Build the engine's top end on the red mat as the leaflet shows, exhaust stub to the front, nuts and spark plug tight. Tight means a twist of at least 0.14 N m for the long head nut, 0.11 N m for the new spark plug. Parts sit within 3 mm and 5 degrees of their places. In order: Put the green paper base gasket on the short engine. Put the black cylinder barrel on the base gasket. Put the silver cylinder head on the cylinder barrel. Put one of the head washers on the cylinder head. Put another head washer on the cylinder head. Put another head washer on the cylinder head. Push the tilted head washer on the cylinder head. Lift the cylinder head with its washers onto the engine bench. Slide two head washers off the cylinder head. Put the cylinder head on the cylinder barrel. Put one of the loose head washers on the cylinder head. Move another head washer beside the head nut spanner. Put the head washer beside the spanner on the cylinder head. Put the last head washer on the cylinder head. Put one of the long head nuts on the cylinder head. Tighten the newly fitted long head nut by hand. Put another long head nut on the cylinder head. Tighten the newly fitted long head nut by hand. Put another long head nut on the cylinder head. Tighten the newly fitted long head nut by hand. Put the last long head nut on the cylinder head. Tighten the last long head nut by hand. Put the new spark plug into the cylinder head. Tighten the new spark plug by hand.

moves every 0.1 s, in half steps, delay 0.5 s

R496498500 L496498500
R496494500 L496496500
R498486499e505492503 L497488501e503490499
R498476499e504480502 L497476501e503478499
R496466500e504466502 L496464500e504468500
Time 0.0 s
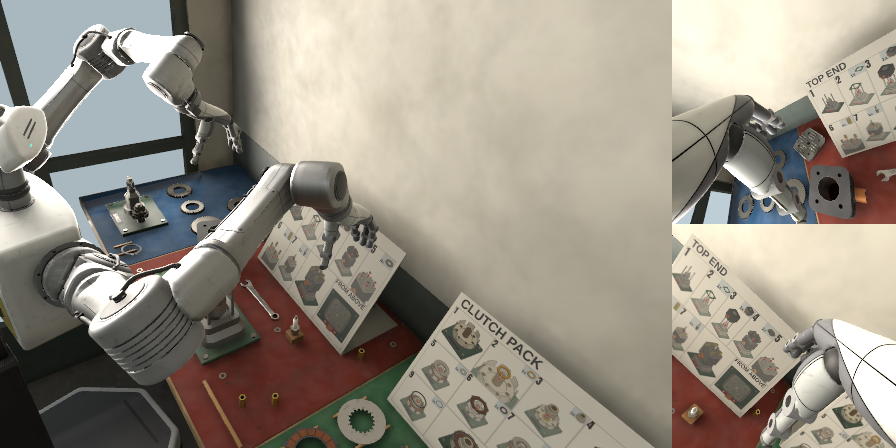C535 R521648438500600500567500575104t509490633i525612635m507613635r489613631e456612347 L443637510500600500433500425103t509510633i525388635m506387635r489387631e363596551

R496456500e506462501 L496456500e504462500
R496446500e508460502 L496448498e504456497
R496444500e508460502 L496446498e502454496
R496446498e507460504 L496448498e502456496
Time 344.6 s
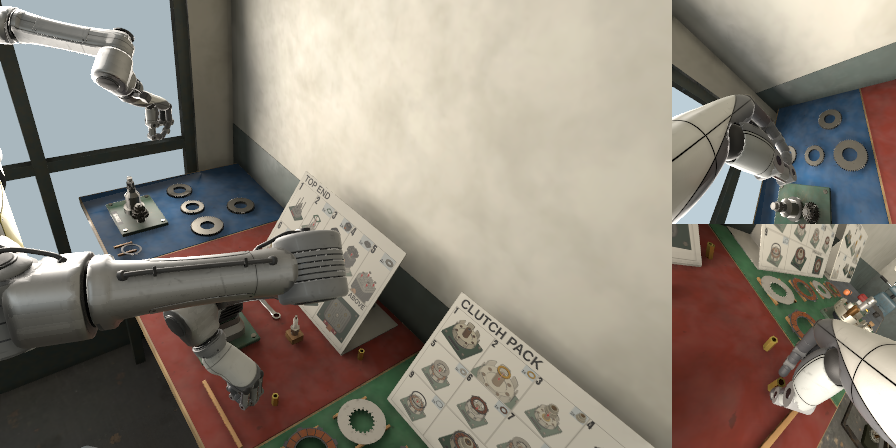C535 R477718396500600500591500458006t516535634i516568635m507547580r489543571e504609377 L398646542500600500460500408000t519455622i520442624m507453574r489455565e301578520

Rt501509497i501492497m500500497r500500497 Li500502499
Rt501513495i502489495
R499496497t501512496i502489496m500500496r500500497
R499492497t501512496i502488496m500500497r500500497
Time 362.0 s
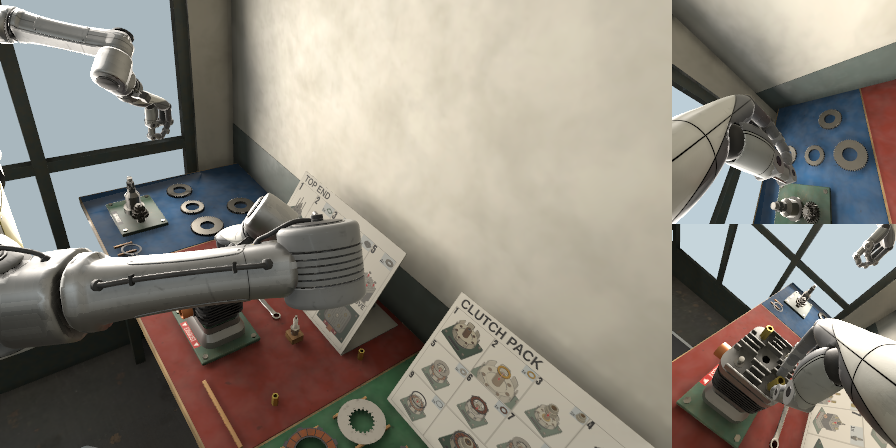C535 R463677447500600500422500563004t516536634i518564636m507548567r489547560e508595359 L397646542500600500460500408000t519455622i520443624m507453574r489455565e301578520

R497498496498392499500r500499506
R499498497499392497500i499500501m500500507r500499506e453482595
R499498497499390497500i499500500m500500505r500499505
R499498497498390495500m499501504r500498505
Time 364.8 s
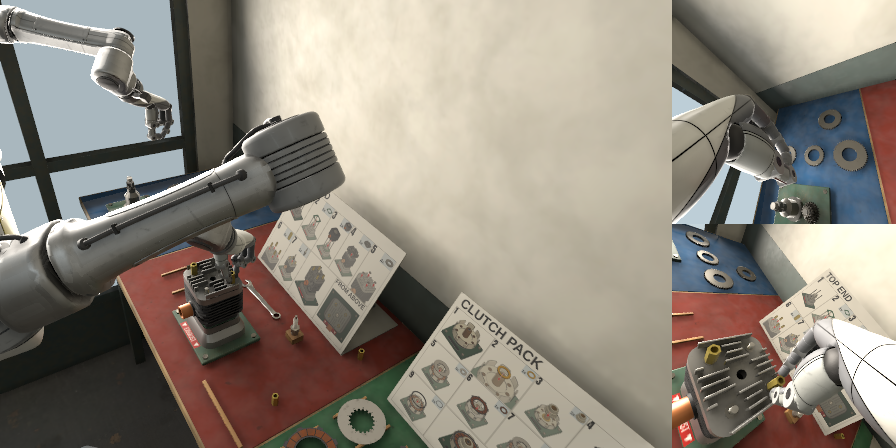C535 R463677446501600500535500594008t516533634i516568635m507547580r489543571e496566375 L398646542500600500460500408000t519456622i519443623m507453574r489455565e301578520

R499500497501526498500t500502499i500499499e496508521
R499500497500550500500t502517494i503484494m500500498r500500499
R499498497500576500500t504533486i506471485m500500496r500500497
R499498497500596500500t506542478i508462478e475526577
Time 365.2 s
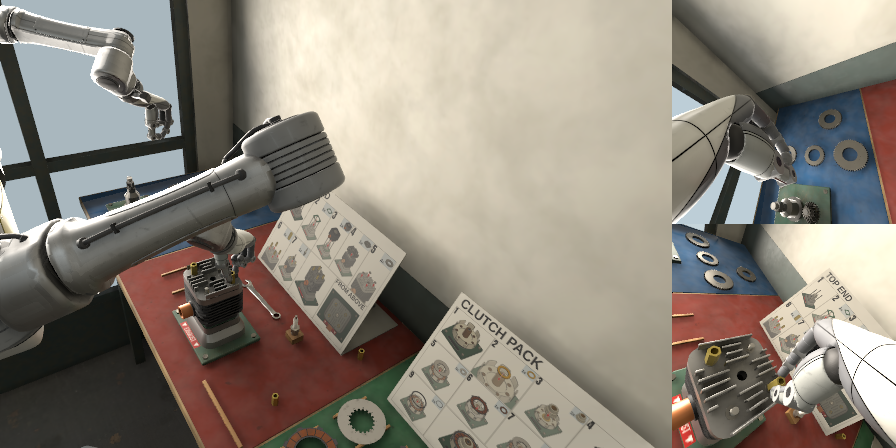C535 R463677446500600500536500593003t516536635i517564635m507547580r489543571e496566375 L398646542500600500460500408000t519456622i519443623m507453574r489455565e301578520

R496498498501606498500t505541478m500500497r500500497
R496498498499608497500t506541478m500500497r500500497
R498498499499610497500t506541478m500500497r500500497
R498498499498610499500t505540478m500500497r500500497
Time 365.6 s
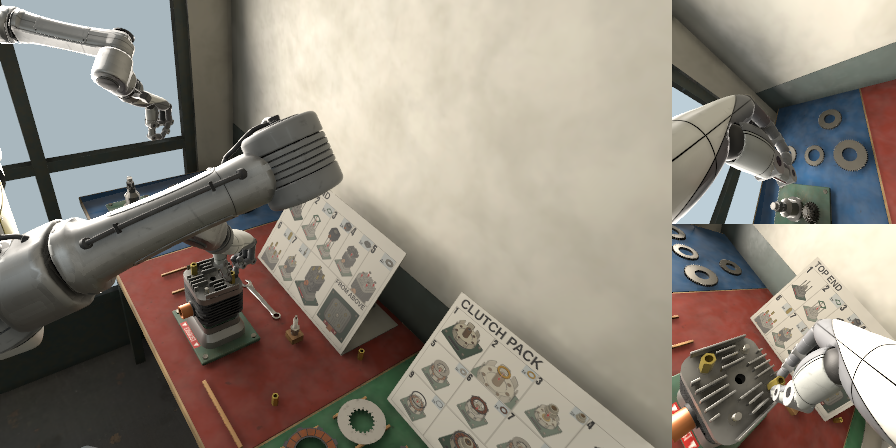C535 R464677446500600500552500586001t516537634i518562635m507547580r489543571e495568378 L398646542500600500460500408000t519456622i519443623m507453574r489455565e301578520

R498498499500610500500t505540478m500500497r500501497
R500498500500610500500t505540478m500500497r500501497
R500498500501608498500t505540479m500500497r500501497e493546526
R500498500500608500500t505540479m500500497r500501498
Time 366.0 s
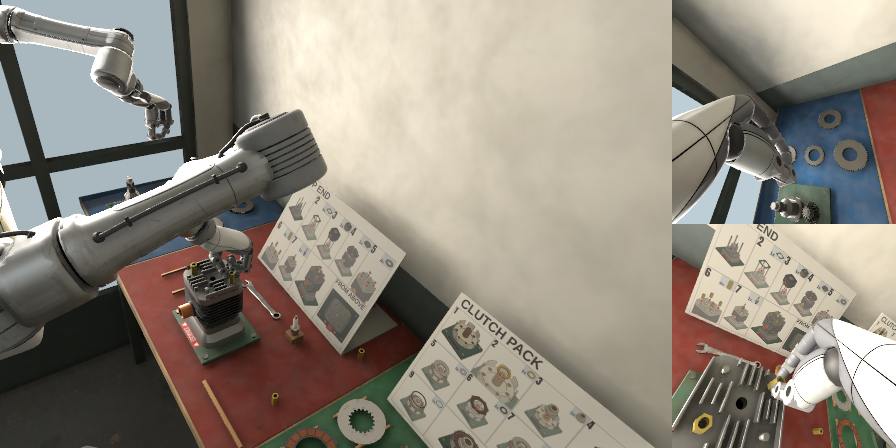C535 R463677446500600501598500521000t517539634i517561635m507548575r489543566e489576397 L397646542500600500460500408000t519456622i519443623m507453574r489455565e301578520

R500498500500610500500t505540479m500501497
R502498501500610500500t505539479i508463478r500502499
R502498501500608500500t505539479
R503498499502608501500t505539479e526538473
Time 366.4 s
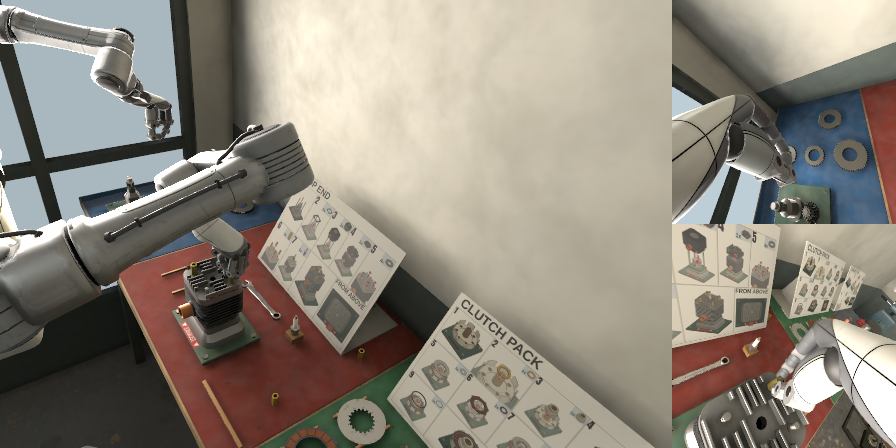C535 R463677446500600500584500446000t517539634i517561635m507548571r489544563e487586404 L398646542500600500460500408000t519456622i519443623m507453574r489455565e301578520

R503498499502610501500t505539479
R503498499502610501500t505539479
R503498499502610501500t505539479
R503498499502610501500t505539479
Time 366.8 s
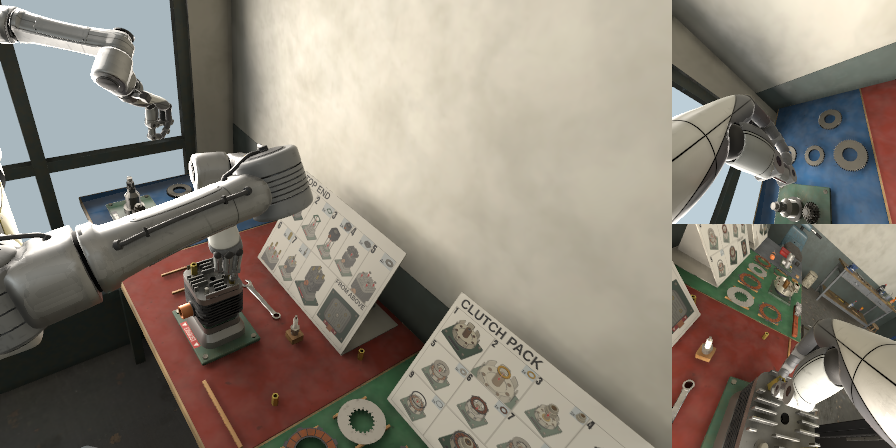C535 R463677446501600500531499405000t517539634i517562635m507549568r489545561e488593404 L398646542500600500460500408000t519456622i519443623m507453574r489455565e301578520

R504498497502610501500t505539479
R504498497502610501500t505539479e540506410
R502498496502610501500t505539479
R502498496502610501500t504539479
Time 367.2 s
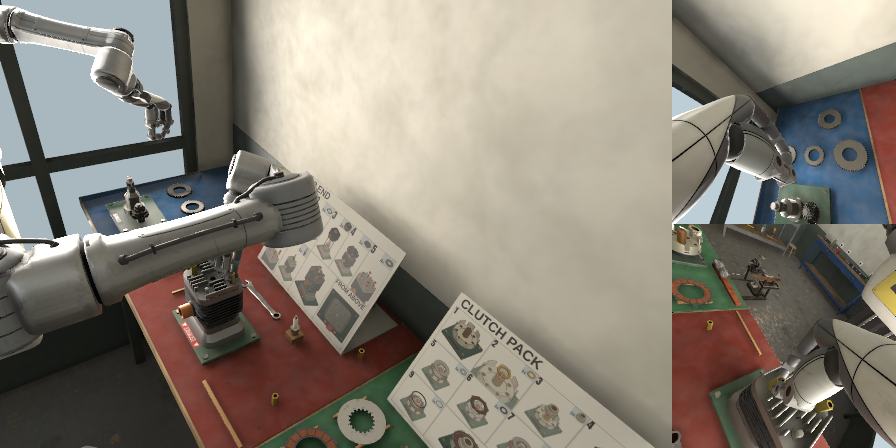C535 R463677446501600499456500410000t517539634i517562635m507549568r489547560e494600397 L397646542500600500460500408000t519456622i519443623m507453574r489455565e301578520

R502498496503610499500t505539479
R502498496503610499500t505539479 Lt501497499
R502498496504610500500t505539479
R502498496504602502500t505539479
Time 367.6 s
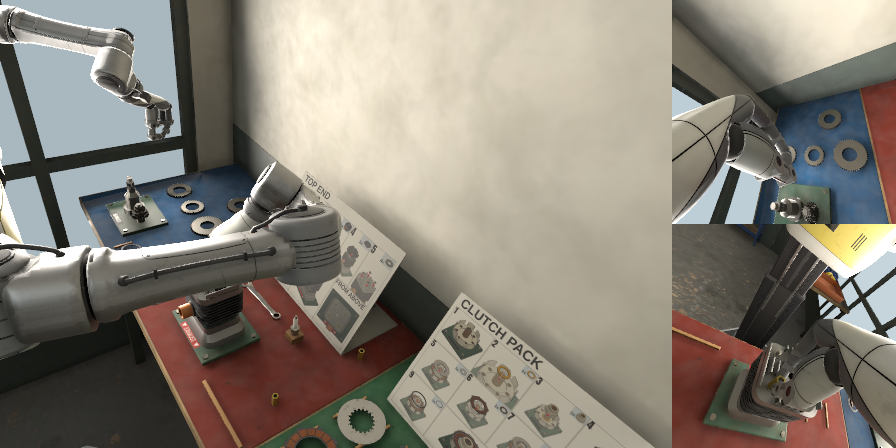C535 R463677447501600499403500476000t517539634i517562635m507549568r489547560e504603376 L398646542500600500460500408000t519456622i519443623m507453574r489455565e301577520

R500498496504566502500t505539479
R500498496504528502500t504539479
Rt504539479
Rt504539479
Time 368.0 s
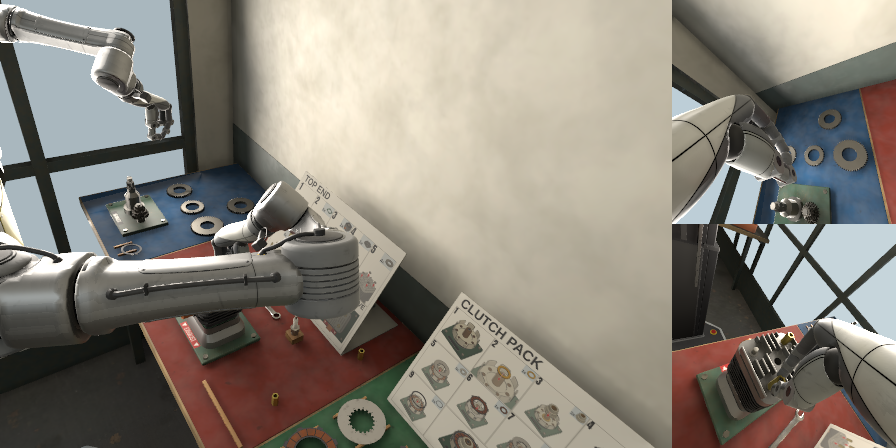C535 R463677447501600498410502543000t517539634i517561635m507549568r489547560e508599362 L398646542500600500460500409000t519456622i519443623m507453574r489455565e301577520

Rt503531486i506471485
R499498497500498500500t501511496i502489496 Lt501498499
R499498497500494500500t500499500i501500500
R499498497500476500500i500501500
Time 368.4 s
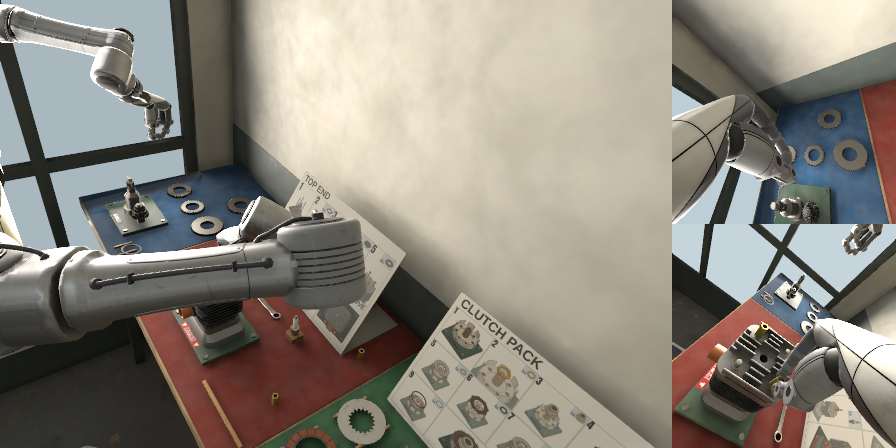C535 R463677447500600499440500580000t517539634i517561635m507549568r489547560e507589357 L397646542500600500460500408000t519455622i519442624m507453574r489455565e301577520

R499498497500452500500
R499500497500424500500t500500499i499500500
R498500499500404500500t500498499i500502499
R498500499500394500500t500497499i500502499
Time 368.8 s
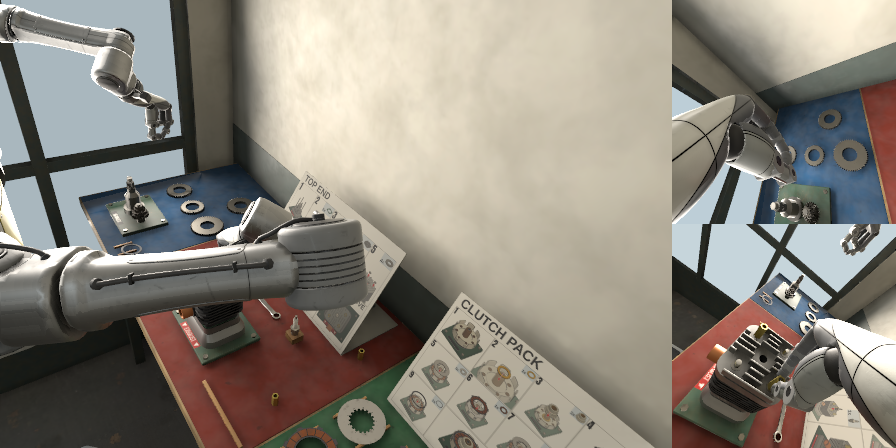C535 R463677447499600500440500580001t517538634i517562635m507549568r489547560e507589356 L397646542500600500460500408000t519455622i519442624m507453574r489455565e301577520

R498498499498390499500t499497500i500502499
R496498498498390499500e470506604
R497498496498392499500t500500501i500500501
R497498496499392497500t500499501m500499505r500498505
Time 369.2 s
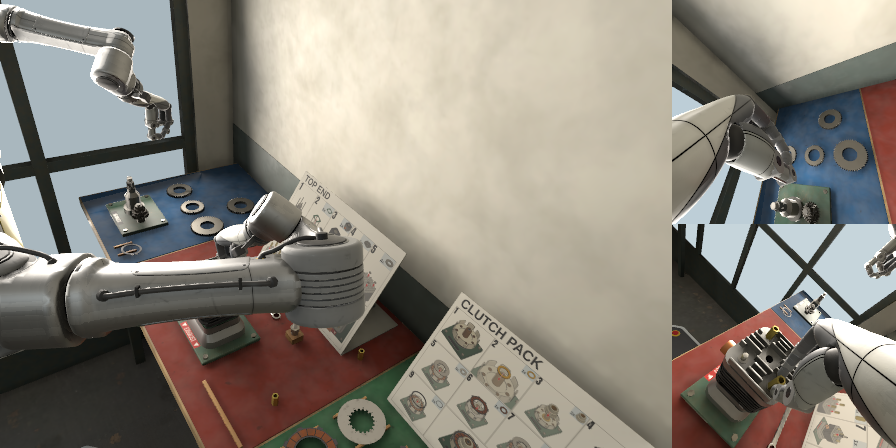C535 R463677446500600500418500557003t516537634i517565635m507549568r489547560e508598358 L398646542500600500460500408000t519455622i519442624m507453574r489455565e301577520

R499498497499390497500t500500501m500499504
R499498497497390496500m500499508r500499506 Lt500499500
R499498497497392496500i499500500r500499506
R499498497499392497500r500499505
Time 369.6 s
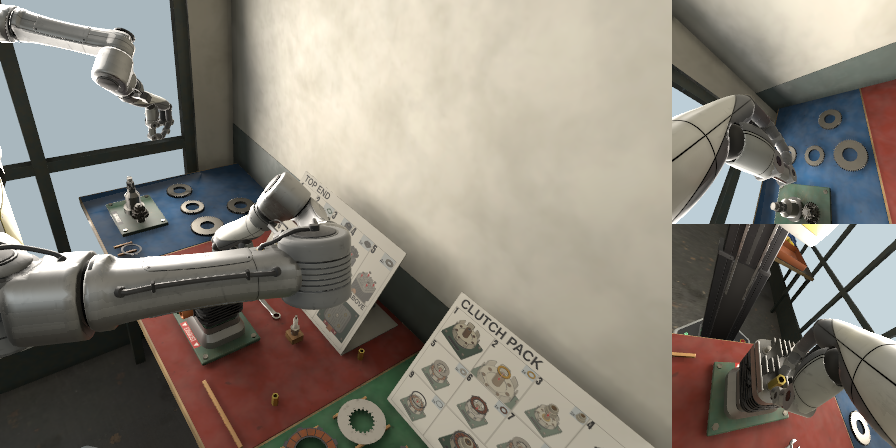C535 R463678447499600500403500474008t516533633i517567634m507549568r489547560e503604380 L398646542500600500460500408000t519455622i519442624m507453574r489455565e301578520

R500498496499390497500m499500502r500499504e462464552
R500498496500390496500m499500502e456438549
R500498496500390496500m500500502e456426540
R500496496500392496500m500500502
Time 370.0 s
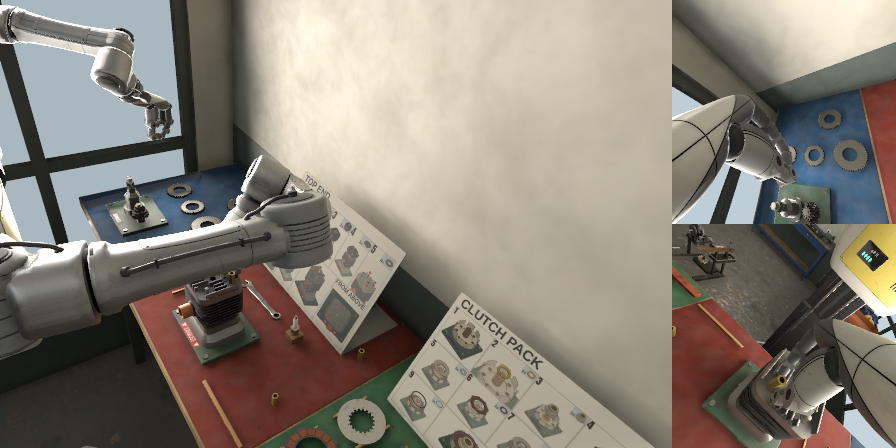C535 R463677447499600500449500414008t516533634i517567636m507547574r489545566e495601396 L398646542500600500460500408000t519456622i519442624m507453574r489455565e301578520

R500496496499392497500m500500502
R502498496501392498500
R502498496500392500500m500500501
R502496496500392500500
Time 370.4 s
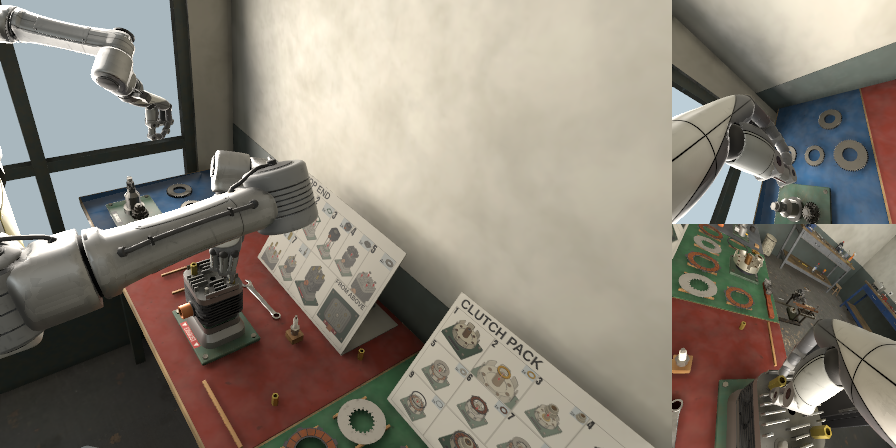C535 R463678446500600500525500403008t516533634i516567636m507547578r489543571e487590405 L398646542500600500460500408000t519456622i519442624m507453574r489455565e301578520

R500496496501392498500e518466462
R500498496503392499500
R499498497502392501500
R501498498502392501500 Lt501498499
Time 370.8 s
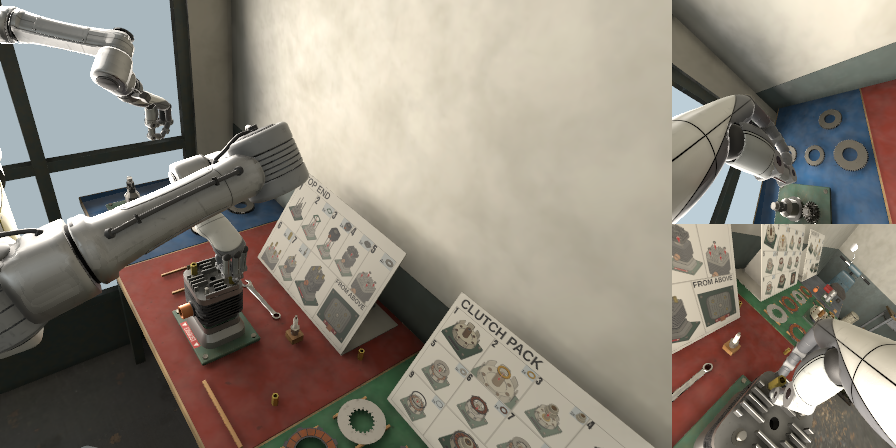C535 R463678446500600500580500440007t516533634i516567636m507547579r489543571e485583405 L397646542500600500460500408000t519456622i519442624m507453574r489455565e301578520

R502498496502392501500e532470417
R500498496502392501500
R500496496502400501500
R500496496501436503500
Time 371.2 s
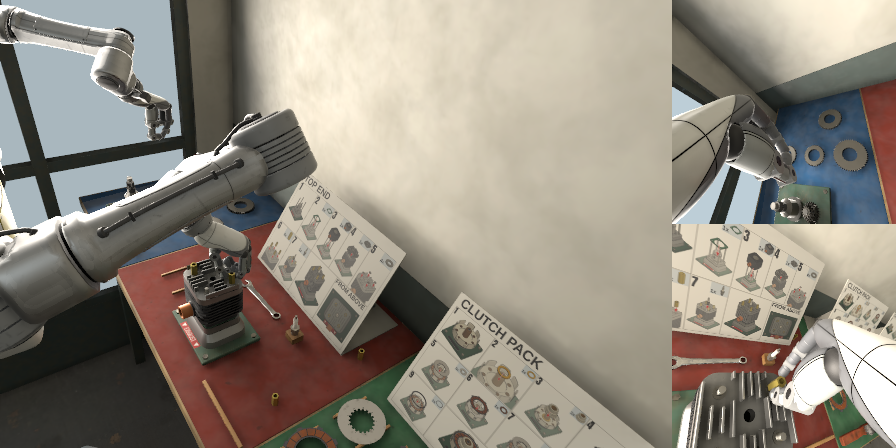C535 R463678446500600500599500514007t516533634i516567636m507547580r489543571e488575397 L397646542500600500460500408000t519456622i519442624m507453574r489455565e301578520

R500496496501474503500
hold
hold
R499500497502502501500t500502500i500498500
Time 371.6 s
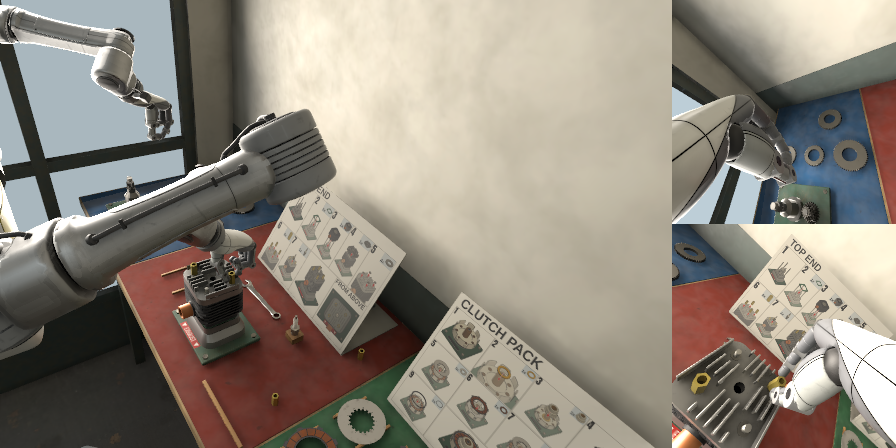C535 R463678446501600499553500585007t516533634i516567636m507547580r489543571e495567378 L398646542500600500460500408000t519455622i519442624m507453574r489455565e301578520

Rt501505500i501494500
R499498497500504500500t501505500
R499498497500508500500t501505500i501494500
R499498497500524500500t501507498i501492498
